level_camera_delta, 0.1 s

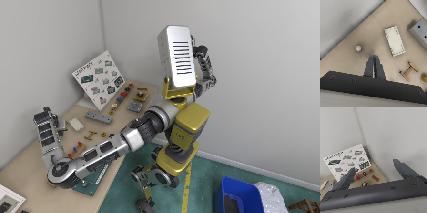R 138 391 1028, -76 33 57, 59 -2 80, 110. L -462 729 540, -13 91 38, 95 0 32, 6. Base. Camera 787, 9 65 75, 99 -13 0

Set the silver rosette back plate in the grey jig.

R500500500 L504460504500501500494 B500500500
